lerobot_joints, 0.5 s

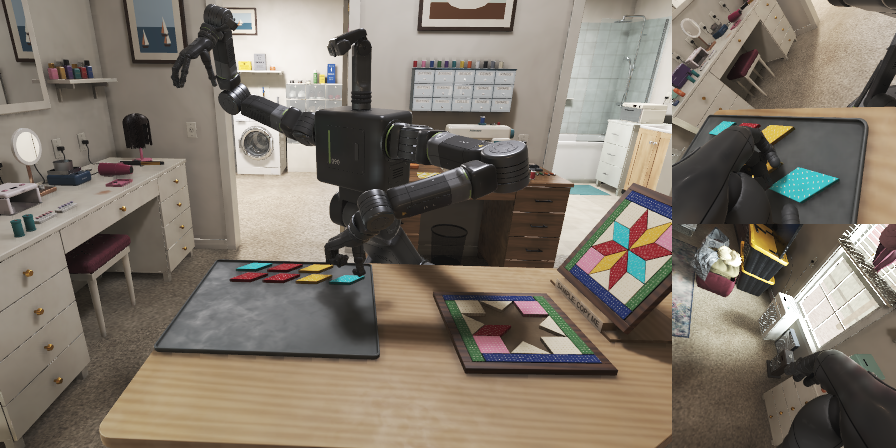R joints 133 69 -67 96 95 -116 29, 343 -394 474, 0 0 -100, 100 0 0, 96, tips 15 -12 123, 21 106 124, 4 106 125, -13 107 122, -28 104 102. L joints 96 71 -111 113 120 -55 -68, 347 245 36, -1 1 -100, 9 100 1, 26, tips 16 -18 106, 16 -76 108, 6 -43 74, -10 -40 66, -21 -39 59. Torso joints 291. Base. Camera 1059 851 514, -69 -63 -35, -67 74 1
{"right_j1.pos": 133.2, "right_j2.pos": 68.7, "right_j3.pos": -67.4, "right_j4.pos": 96.2, "right_j5.pos": 94.6, "right_j6.pos": -115.7, "right_j7.pos": 28.8, "right_grip.pos": 100, "right_thumb_x.pos": 14.9, "right_thumb_y.pos": -12.0, "right_thumb_z.pos": 123.1, "right_index_x.pos": 21.1, "right_index_y.pos": 105.6, "right_index_z.pos": 124.2, "right_middle_x.pos": 3.9, "right_middle_y.pos": 106.3, "right_middle_z.pos": 125.3, "right_ring_x.pos": -12.5, "right_ring_y.pos": 106.7, "right_ring_z.pos": 121.6, "right_little_x.pos": -28.2, "right_little_y.pos": 104.4, "right_little_z.pos": 102.2, "left_j1.pos": 96.2, "left_j2.pos": 71.0, "left_j3.pos": -111.3, "left_j4.pos": 112.9, "left_j5.pos": 119.7, "left_j6.pos": -55.2, "left_j7.pos": -68.3, "left_grip.pos": 27, "left_thumb_x.pos": 16.2, "left_thumb_y.pos": -18.2, "left_thumb_z.pos": 106.3, "left_index_x.pos": 16.1, "left_index_y.pos": -75.9, "left_index_z.pos": 107.8, "left_middle_x.pos": 6.0, "left_middle_y.pos": -43.1, "left_middle_z.pos": 73.6, "left_ring_x.pos": -9.8, "left_ring_y.pos": -40.2, "left_ring_z.pos": 65.9, "left_little_x.pos": -21.0, "left_little_y.pos": -38.9, "left_little_z.pos": 59.5, "t1.pos": 291.0, "forward.pos": 0.0, "left.pos": 0.0, "turn_left.pos": 0.0}

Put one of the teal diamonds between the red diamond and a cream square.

{"right_j1.pos": 133.1, "right_j2.pos": 68.8, "right_j3.pos": -67.5, "right_j4.pos": 96.2, "right_j5.pos": 94.6, "right_j6.pos": -115.7, "right_j7.pos": 28.8, "right_grip.pos": 100, "right_thumb_x.pos": 14.9, "right_thumb_y.pos": -12.0, "right_thumb_z.pos": 123.1, "right_index_x.pos": 21.1, "right_index_y.pos": 105.6, "right_index_z.pos": 124.2, "right_middle_x.pos": 3.9, "right_middle_y.pos": 106.3, "right_middle_z.pos": 125.3, "right_ring_x.pos": -12.6, "right_ring_y.pos": 106.7, "right_ring_z.pos": 121.6, "right_little_x.pos": -28.2, "right_little_y.pos": 104.3, "right_little_z.pos": 102.2, "left_j1.pos": 94.3, "left_j2.pos": 69.6, "left_j3.pos": -111.5, "left_j4.pos": 112.5, "left_j5.pos": 119.3, "left_j6.pos": -52.7, "left_j7.pos": -68.6, "left_grip.pos": 27, "left_thumb_x.pos": 15.3, "left_thumb_y.pos": -18.4, "left_thumb_z.pos": 107.1, "left_index_x.pos": 15.8, "left_index_y.pos": -76.2, "left_index_z.pos": 108.3, "left_middle_x.pos": 6.0, "left_middle_y.pos": -43.7, "left_middle_z.pos": 72.9, "left_ring_x.pos": -9.9, "left_ring_y.pos": -40.4, "left_ring_z.pos": 65.7, "left_little_x.pos": -20.7, "left_little_y.pos": -38.9, "left_little_z.pos": 59.6, "t1.pos": 291.0, "forward.pos": -0.1, "left.pos": 0.1, "turn_left.pos": 0.0}
